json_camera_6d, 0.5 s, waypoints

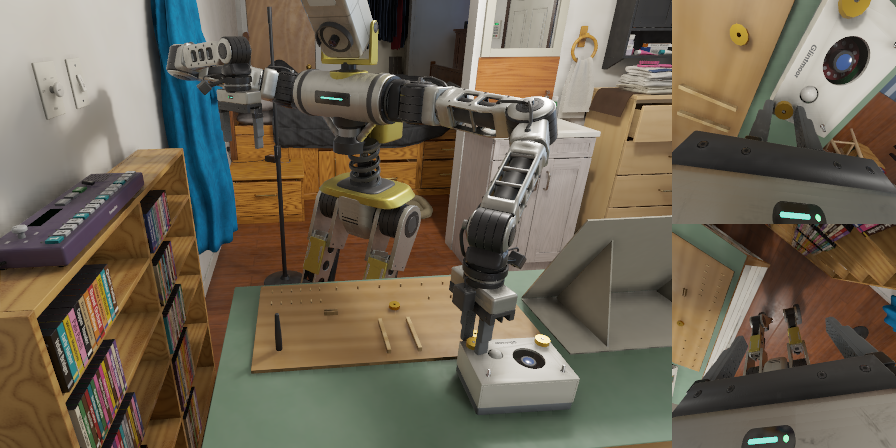R -234 -211 1091, 1 92 40, -78 -25 58, 110. L 239 201 753, 0 92 40, 34 38 -86, 30. Base. Camera 569, 0 -92 -40
{"right": {"position": [-0.234, -0.211, 1.091], "rotation": [-0.631, 0.313, -0.710, -0.776, -0.249, 0.580], "gripper": 0.110}, "left": {"position": [0.239, 0.201, 0.753], "rotation": [0.939, -0.142, 0.314, 0.345, 0.375, -0.860], "gripper": 0.030}, "base": [0.000, 0.000, 0.000]}

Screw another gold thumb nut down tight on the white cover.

{"right": {"position": [-0.234, -0.211, 1.091], "rotation": [-0.631, 0.313, -0.710, -0.776, -0.248, 0.580], "gripper": 0.110}, "left": {"position": [0.239, 0.200, 0.753], "rotation": [0.852, -0.214, 0.477, 0.523, 0.340, -0.781], "gripper": 0.022}, "base": [0.000, 0.000, 0.000]}
